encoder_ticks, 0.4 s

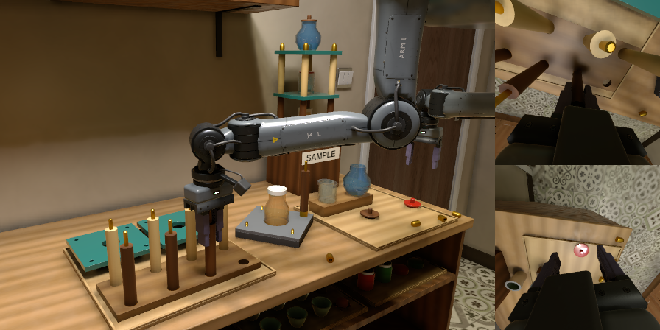R joints -21 -1 4 111 25 -91 42, 300 -300 943, 0 0 -100, -95 -31 0, 72. L joints -4 -6 53 95 16 -88 -58, 234 528 912, 0 0 -100, 18 -98 0, 24. Torso joints 664. Base. Camera -466 886 1292, 81 -52 -27, -54 -84 1
1813,2033,2094,3316,2337,1015,2527,72,2002,1974,2645,3132,2229,1049,1386,24,664,0,0,2048

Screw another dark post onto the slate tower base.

1813,2033,2094,3316,2337,1015,2527,72,1999,1975,2642,3144,2230,1038,1388,0,664,0,0,2048
